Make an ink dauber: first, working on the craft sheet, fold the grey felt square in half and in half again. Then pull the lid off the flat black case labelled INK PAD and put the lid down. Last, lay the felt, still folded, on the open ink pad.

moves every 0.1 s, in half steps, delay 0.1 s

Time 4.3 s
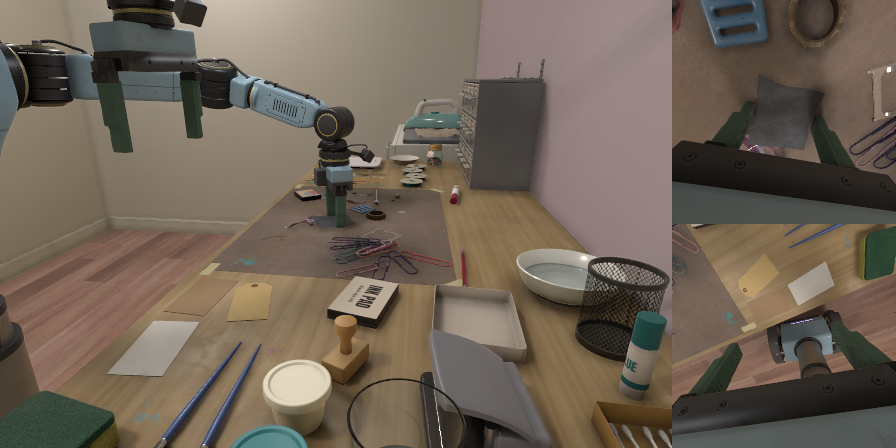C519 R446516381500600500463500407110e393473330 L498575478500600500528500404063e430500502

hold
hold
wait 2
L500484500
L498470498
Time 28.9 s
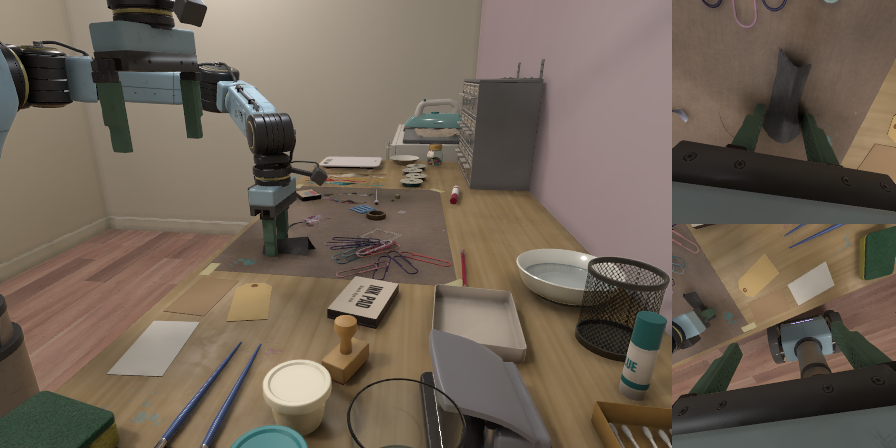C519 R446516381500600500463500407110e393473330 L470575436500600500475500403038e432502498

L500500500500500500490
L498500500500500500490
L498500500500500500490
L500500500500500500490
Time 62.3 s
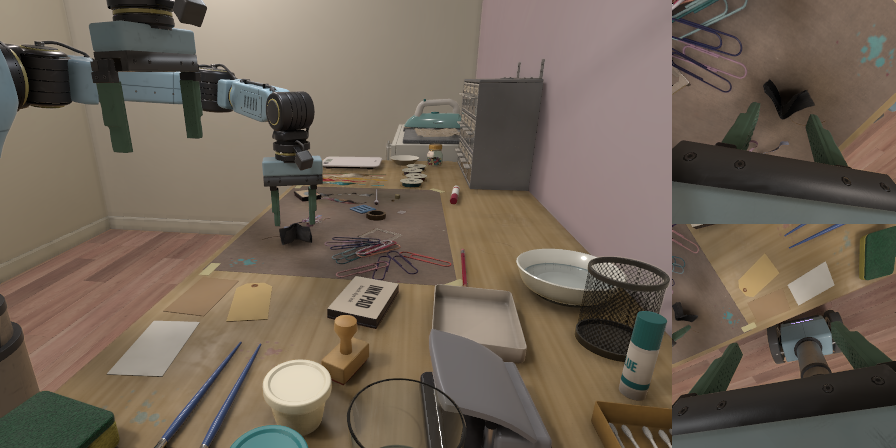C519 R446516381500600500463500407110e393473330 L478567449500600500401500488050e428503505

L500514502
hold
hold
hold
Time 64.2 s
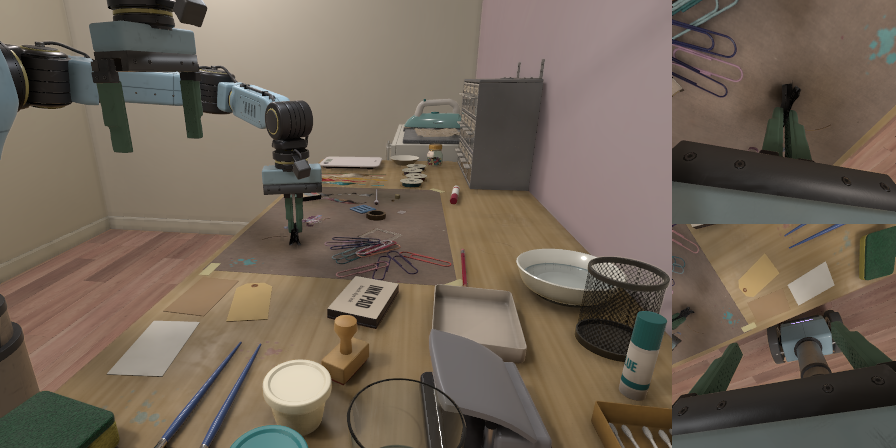C519 R446516381500600500463500407110e393473330 L478570449504600501401504490005e428504505

L509496489505500454500
L509496487504500450500
L509494485506500445500
L509494485506502447500
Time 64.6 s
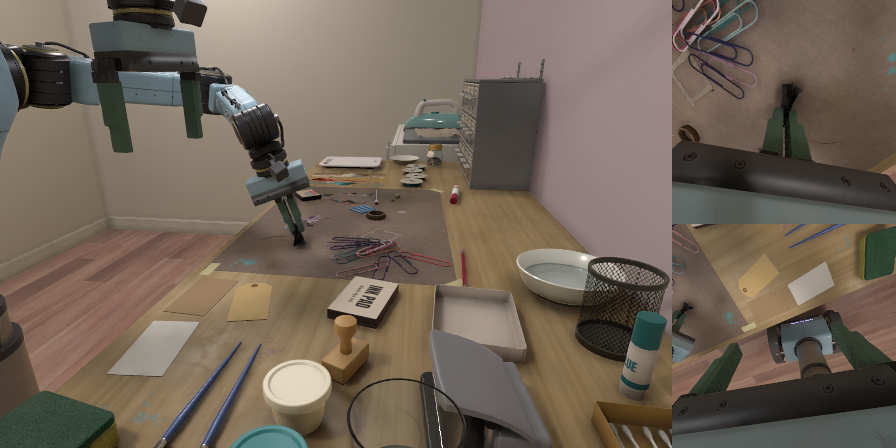C519 R446516381500600500463500407110e393473330 L480570447536593504407536491005e425504509

L509492487505502452500
L505494492503500462500
L501496492502500474500
L500498496501500486500
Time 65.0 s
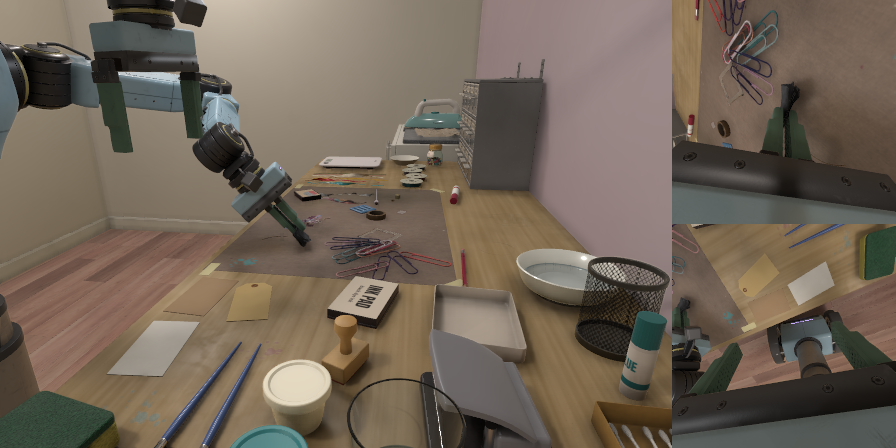C519 R446516381500600500463500407110e393473330 L481568444566575506426566493005e423508510

L500500498502500496500
hold
hold
L500500502500500500540
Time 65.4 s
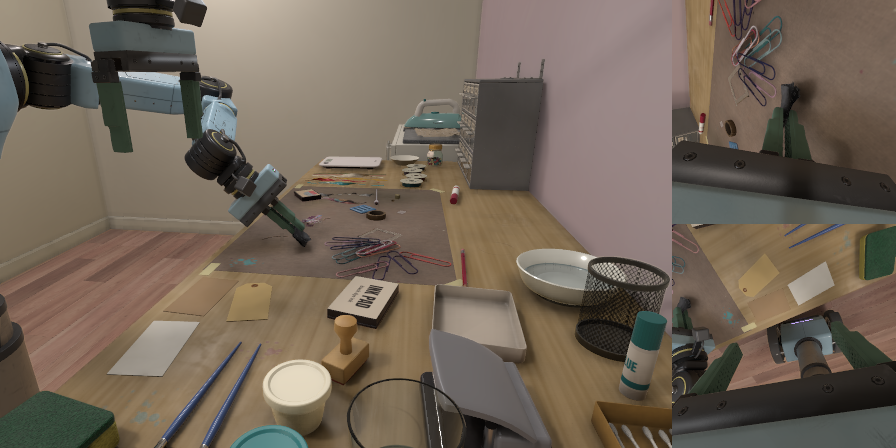C519 R446516381500600500463500407110e393473330 L481568443570571507430571493005e424509509

L500500502500500500540
L500500500500500500540
L500500498500500500533
hold
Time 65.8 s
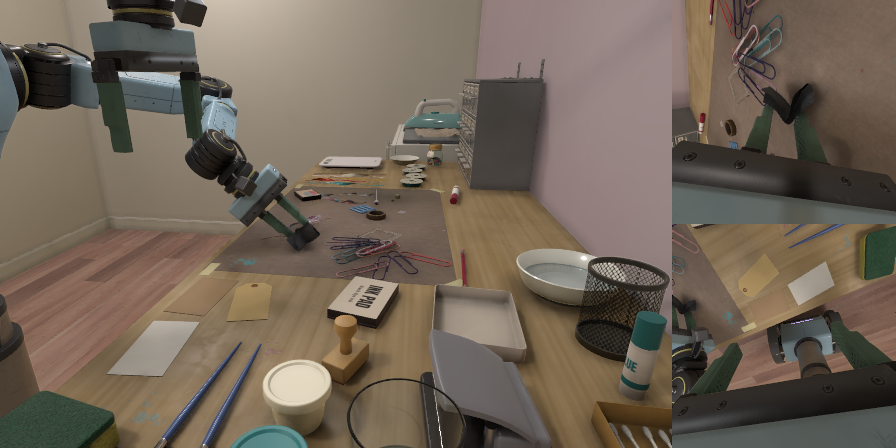C519 R446516381500600500463500407110e393473330 L481568443570571507430571493035e424509510

hold
hold
hold
L498500502
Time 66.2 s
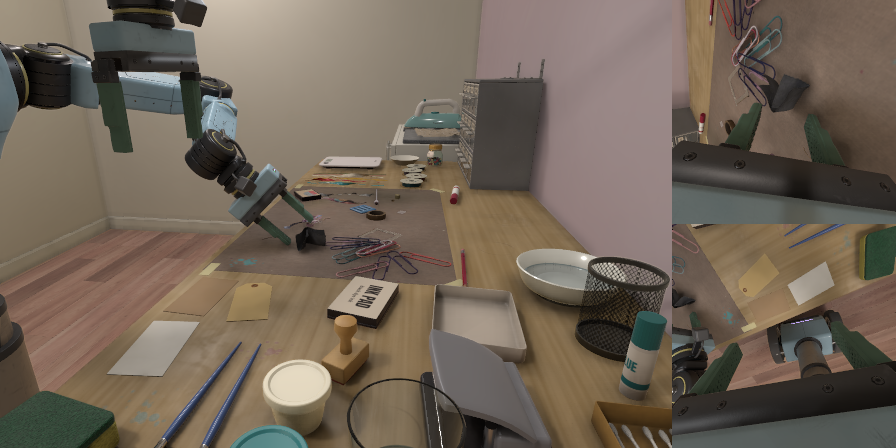C519 R446516381500600500463500407110e393473330 L481568443570571507430571493053e424509509

L484498505
L470494508
L467490508500500502500e491488513
L470486508500500506500
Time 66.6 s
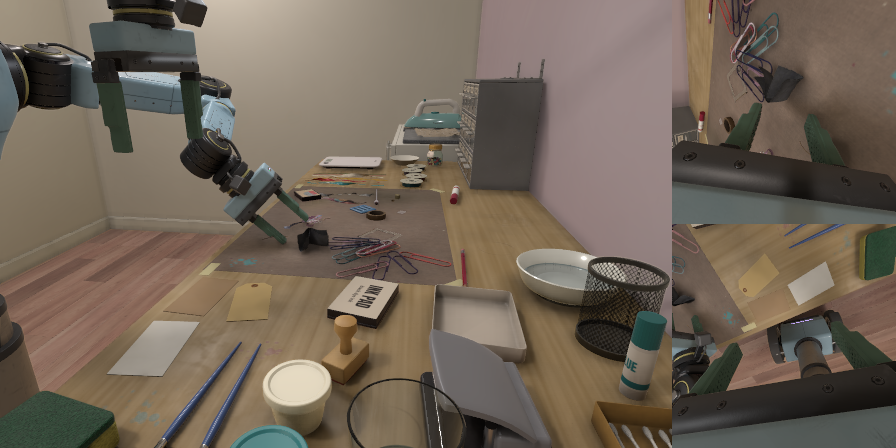C519 R446516381500600500463500407110e393473330 L478568444570571507430571493053e422509511

L483478509497498520500
L493470513492492533500
L499476510486474529500
L500488506483456521500
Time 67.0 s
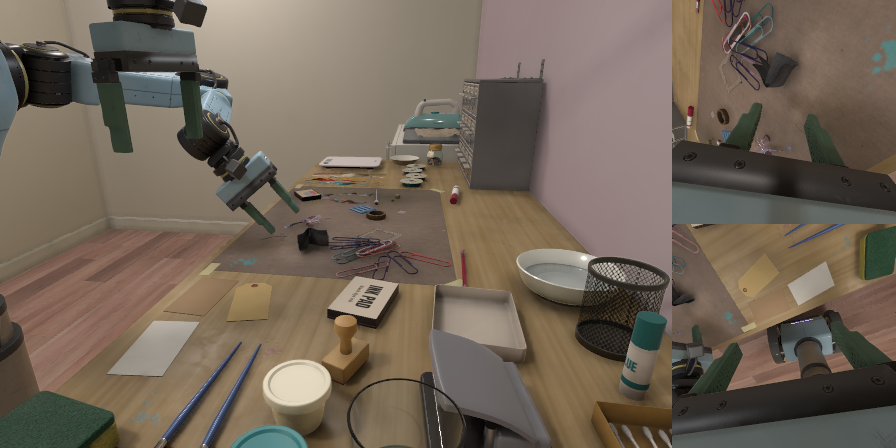C519 R446516381500600500463500407110e393473330 L473563447560580507421560490053e421504514

L504496504481448517500
L504498504481444515500
L502498504483444513500
L504498504483446513500
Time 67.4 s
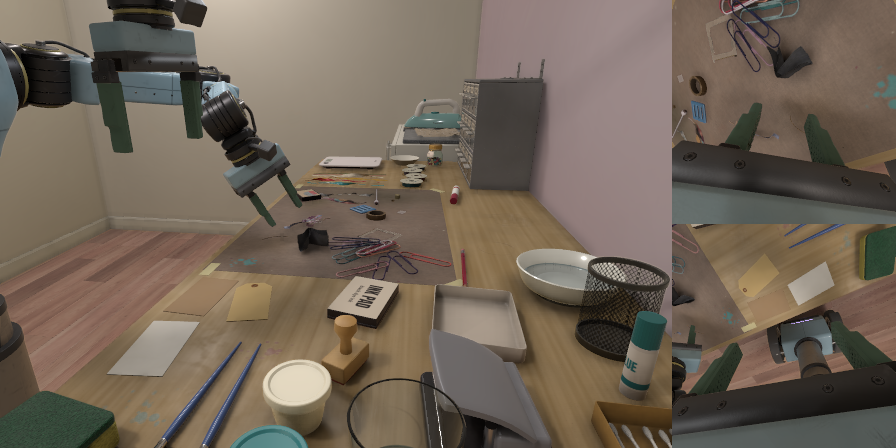C519 R446516381500600500463500407110e393473330 L474561448543589514424544453053e424504510

L504500502481446515500e511496487
L504500502481446515500
L504498502481446515500
L504498500481446515500
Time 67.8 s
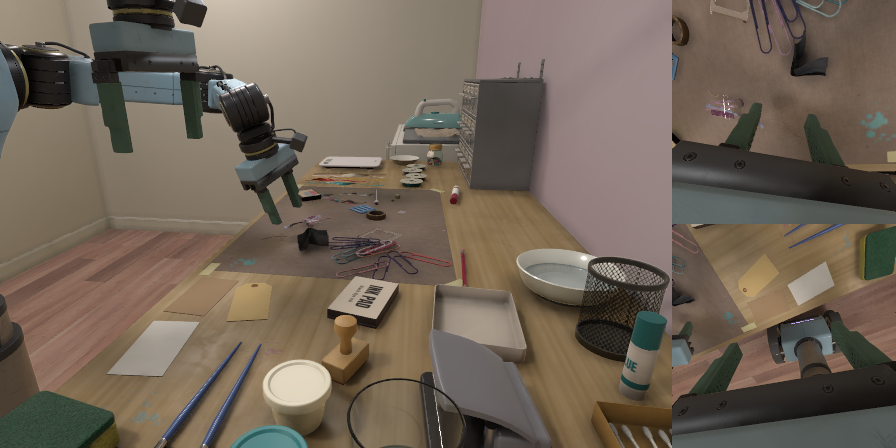C519 R446516381500600500463500407110e393473330 L475561448526595516447528420053e427504507

L506498500481446513500
L506498500483448513500
L506498500483450513500
L504498500483454513500
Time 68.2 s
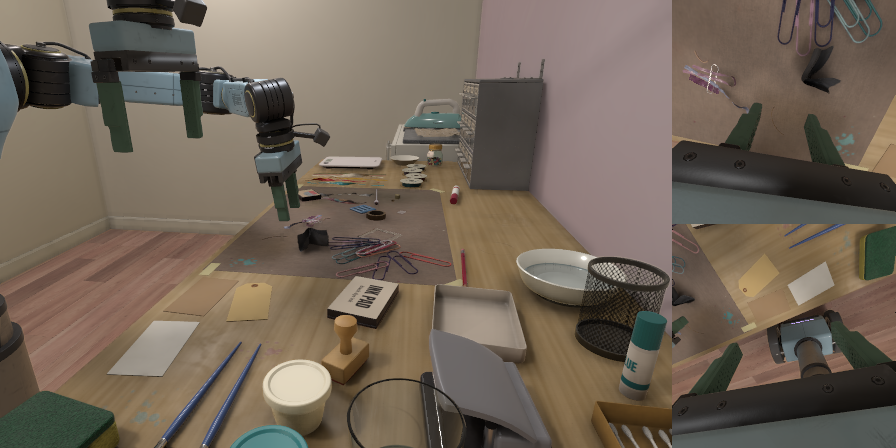C519 R446516381500600500463500407110e393473330 L476560448509599509482510402053e428505505

L504498500489466509500
L502498500492480505500
L500500498496492502500
hold
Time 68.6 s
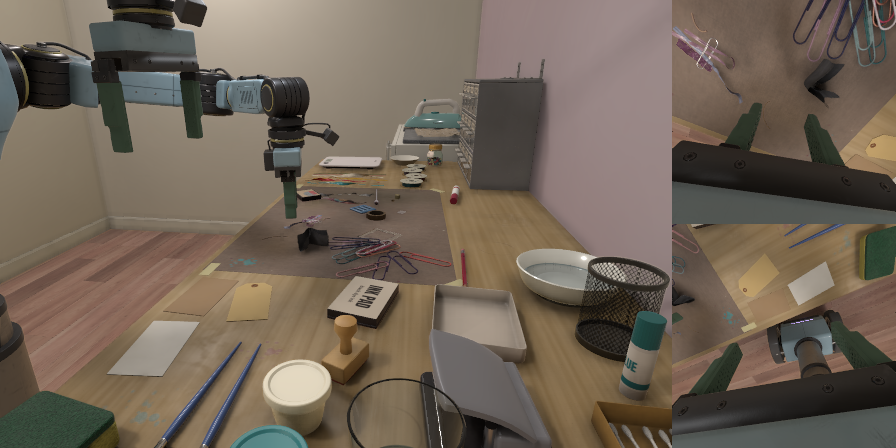C519 R446516381500600500463500407110e393473330 L476560448500600500508500400053e427506505

hold
L514502493500512500482
L525504484500526500500
L538508475500538500500e523498462
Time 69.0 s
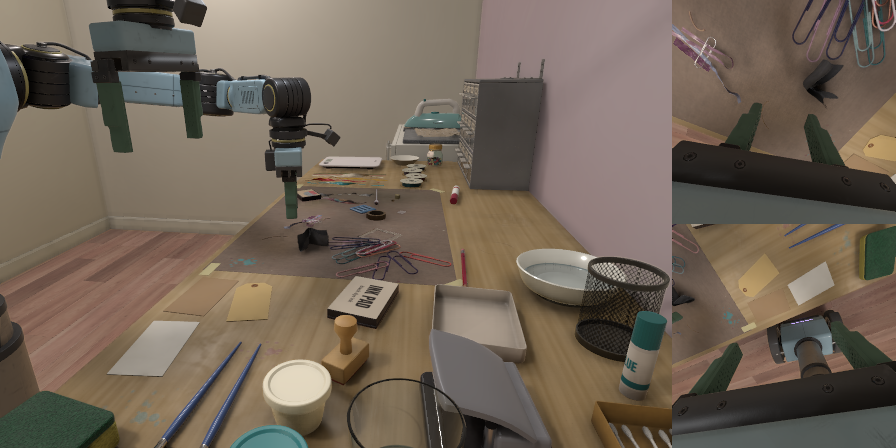C519 R446516381500600500463500407110e393473330 L478560447500600500506500400053e428506504

L546510471500548500500e527500452
L548510469500550500500e528502446
L546510469500546500500e522504448
L536508475500536498500e519498459
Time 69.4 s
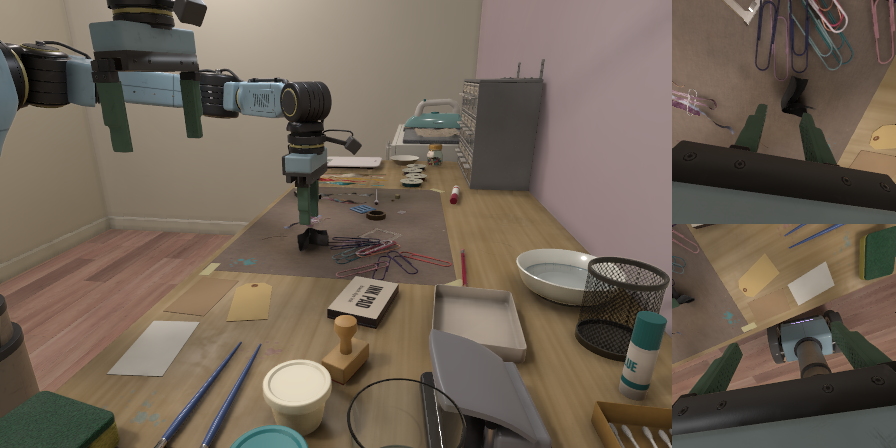C519 R446516381500600500463500407110e393473330 L487562441499600500473500404035e434506494

L523506484500526498500e512498473
L510502493e505500488
Le500502498
L500500500500500500500
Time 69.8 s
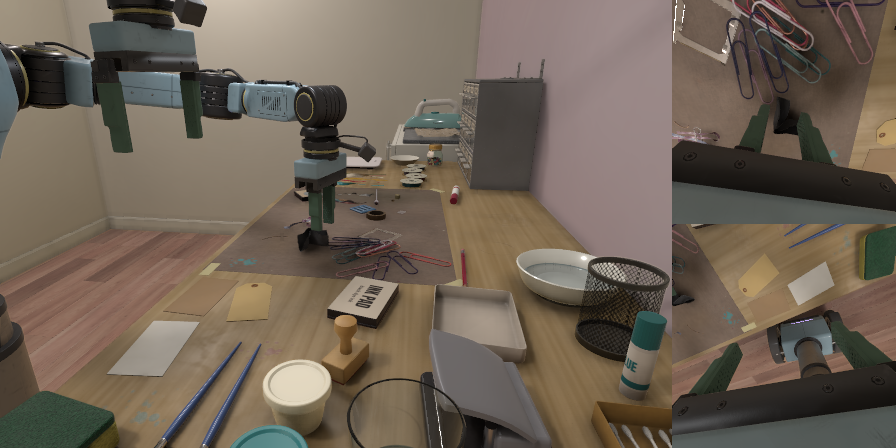C519 R446516381500600500463500407110e393473330 L492563437500600500454500411035e436506487

hold
hold
L498514502
L496526502
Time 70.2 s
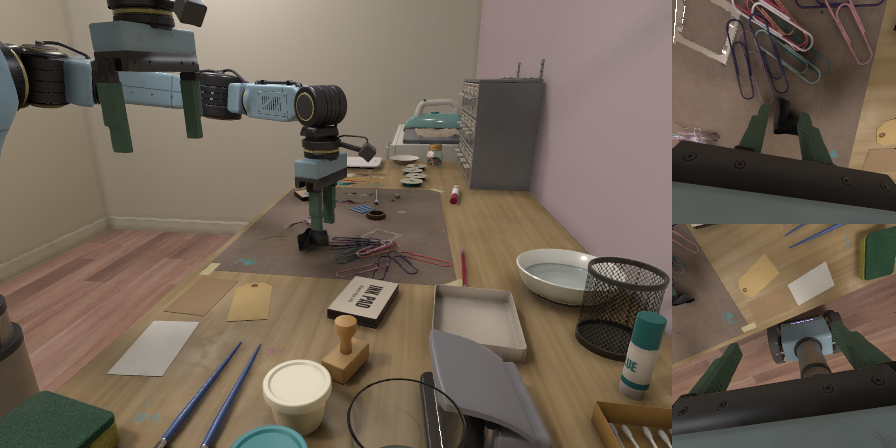C519 R446516381500600500463500407110e393473330 L492563437500600500454500411035e436506487

L496530502
L498526500
L498516500
hold
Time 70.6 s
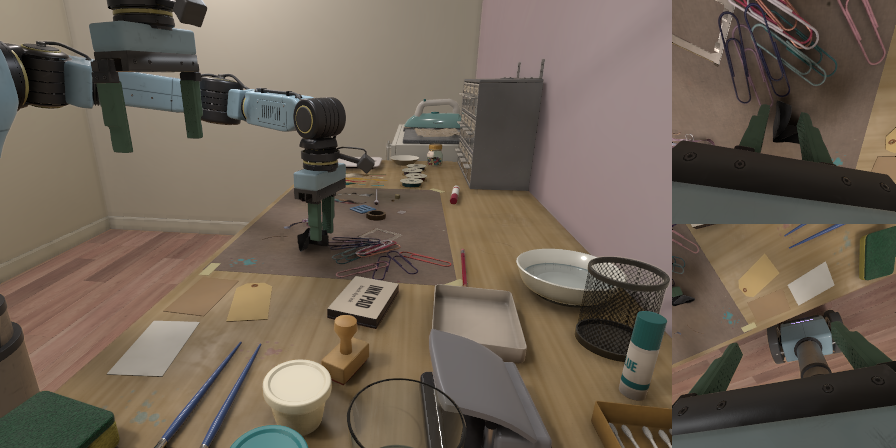C519 R446516381500600500463500407110e393473330 L492569438500600500454500411035e436509487

hold
L500500500500500500465
hold
hold
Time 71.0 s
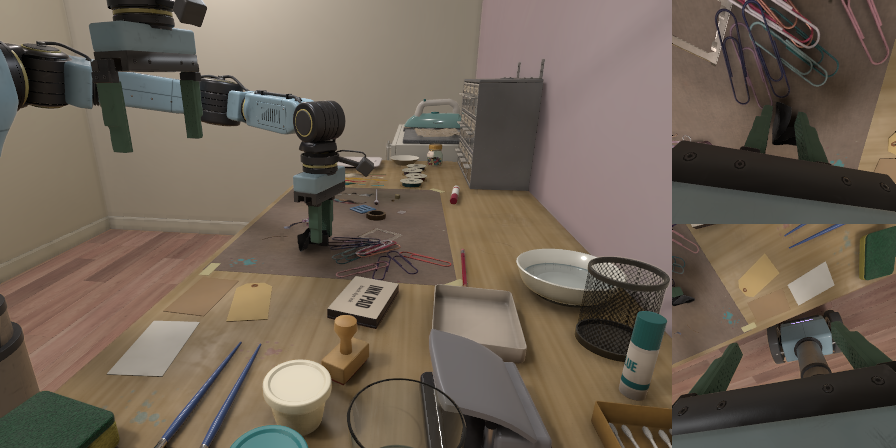C519 R446516381500600500463500407110e393473330 L491570438500600500454500411022e436509487

hold
hold
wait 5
L492492501494500502500
L484486501484500507500
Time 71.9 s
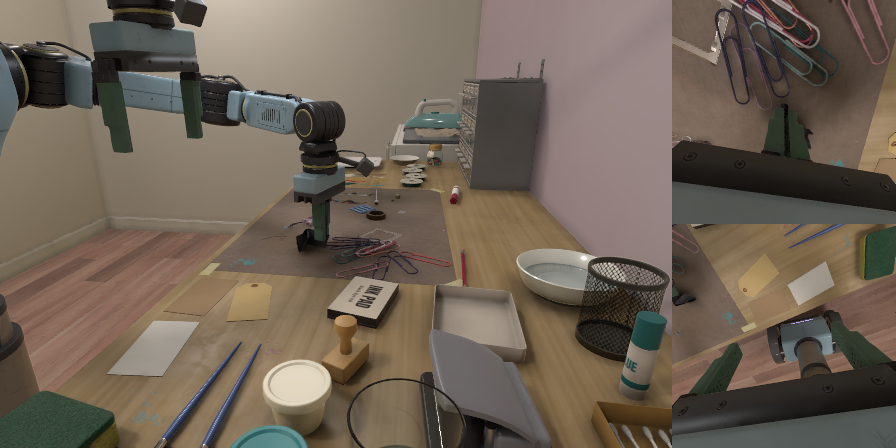C519 R446516381500600500463500407110e393473330 L491570437500600500454500411003e436509487

L478490498467500516500
L473500490452500523500
L471504490444500528500
L471502490444500528500
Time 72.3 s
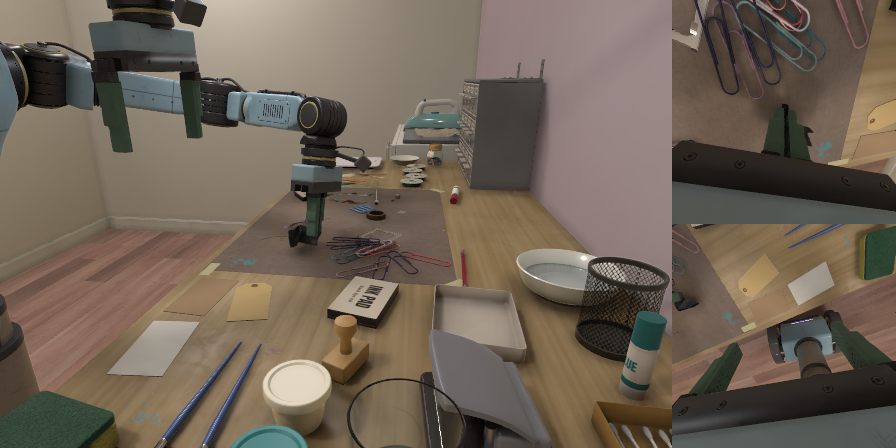C519 R446516381500600500463500407110e393473330 L487568437488597477455474414003e433511494

L473500490444500528500
L473498490444500528500
L477498492450500526500
L484502495459500521500
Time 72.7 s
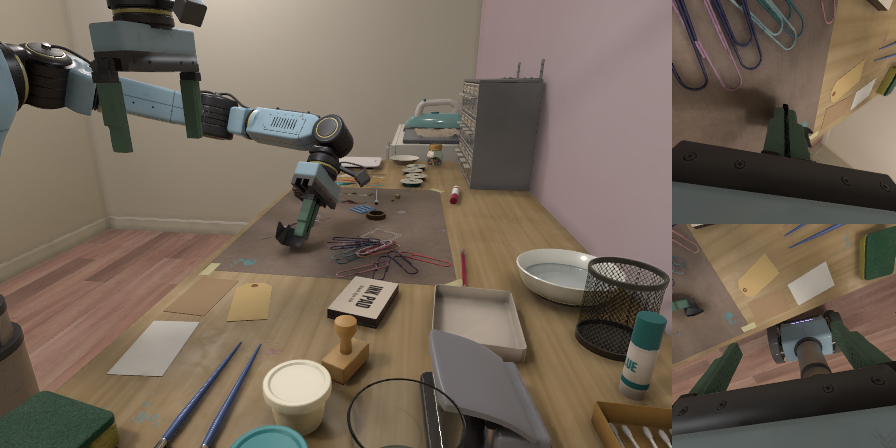C519 R446516381500600500463500407110e393473330 L481568435469574440466433435003e429519497

L490512497477500512500
L494518498
L496512498e502498500
hold
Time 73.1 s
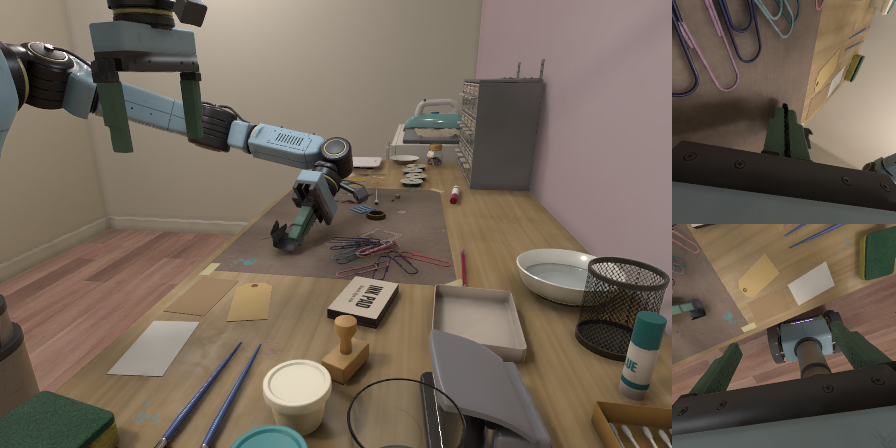C519 R446516381500600500463500407110e393473330 L478570434462557427473418449003e428524494

hold
hold
L500500500500500500514
hold
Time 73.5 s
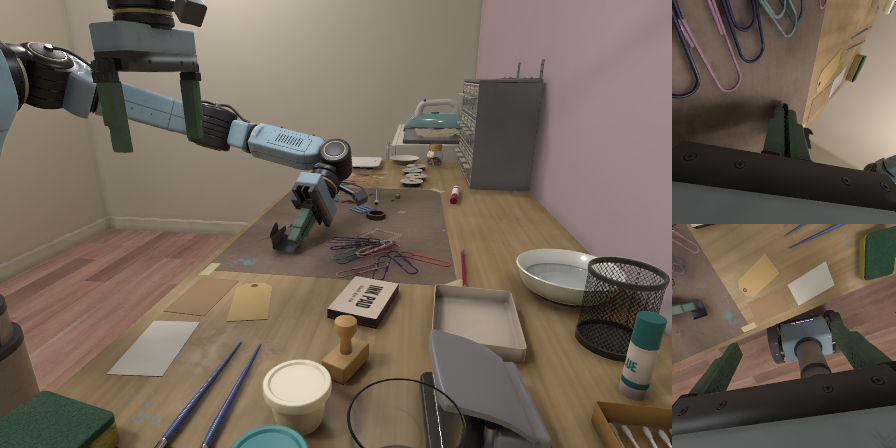C519 R446516381500600500463500407110e393473330 L478571434462558428473418449003e428523495

hold
hold
L506498506
L517494517
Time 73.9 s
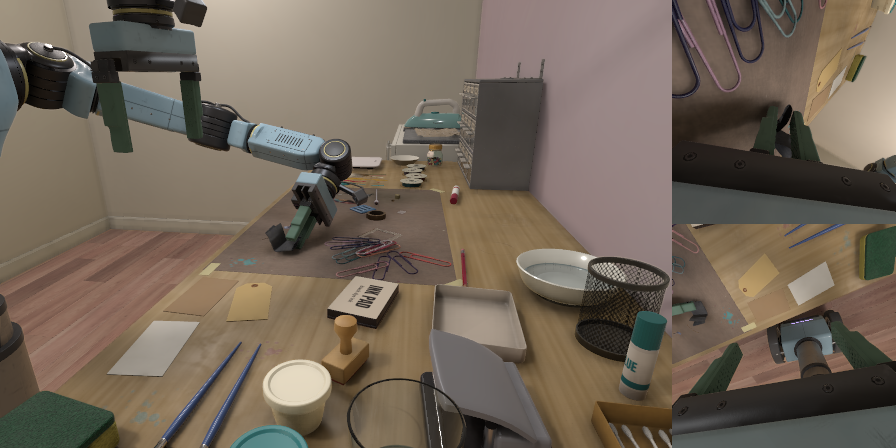C519 R446516381500600500463500407110e393473330 L478571434462558428473418449017e428523495

L522490523502502498500
L518486521505506490500
L507478516510516477500
L495468514515526463500
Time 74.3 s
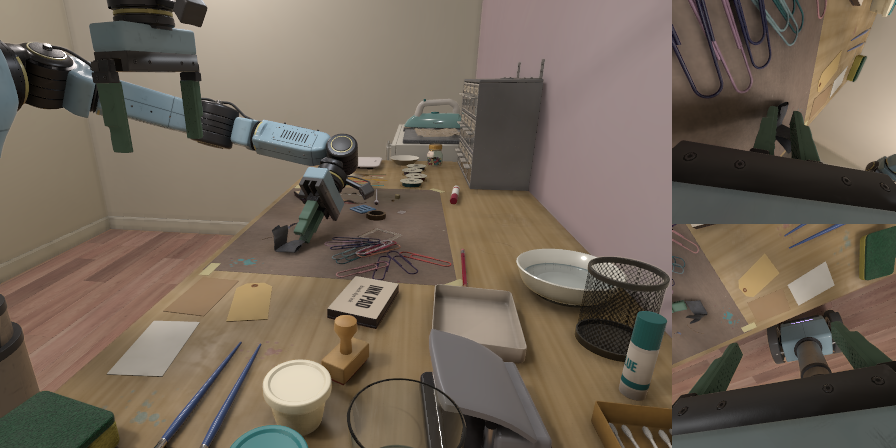C519 R446516381500600500463500407110e393473330 L482569438463560429469420448017e430521492

L487466513519532457500
L483474509519538459500
L482484503517544463500
L482492499516550469500
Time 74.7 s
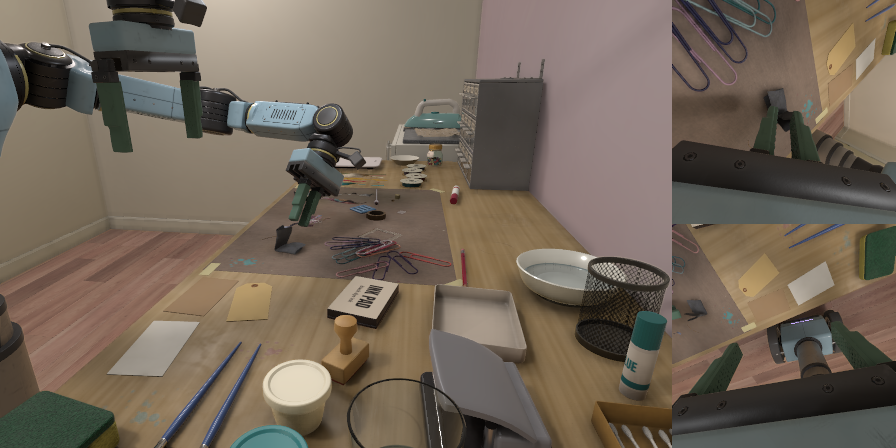C519 R446516381500600500463500407110e393473330 L480562440469579446436441451017e428515501

L480496497514554471500
L480498495514554473500
L482500497514554473500e506486498
L484500495514554473500e504484500
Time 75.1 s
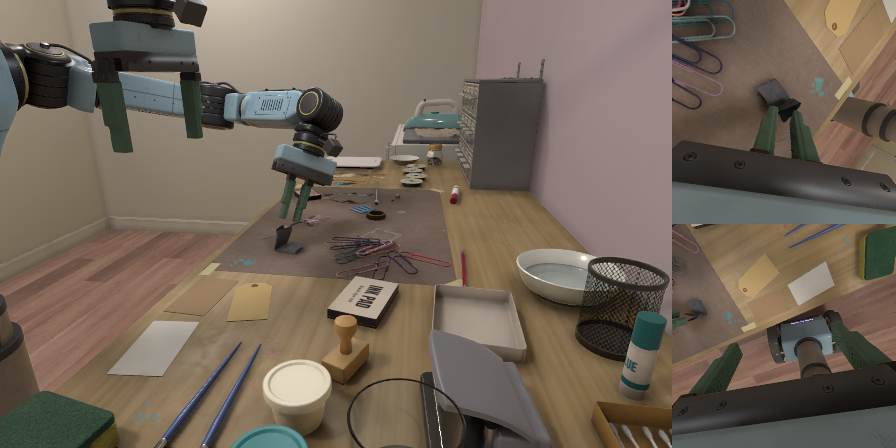C519 R446516381500600500463500407110e393473330 L475561440472591468410464477017e429512501

L482500495516552473500
L482498495516554473500
L484498495514554473500
L485498493514550475500
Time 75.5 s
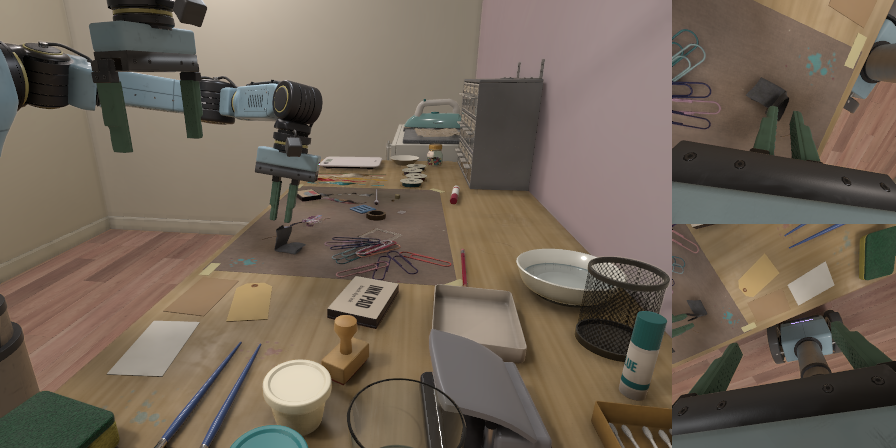C519 R446516381500600500463500407110e393473330 L471561439484598488402486514017e429510501

L490498495511542479500
L492498495507530485500
L496500498503516492500
hold
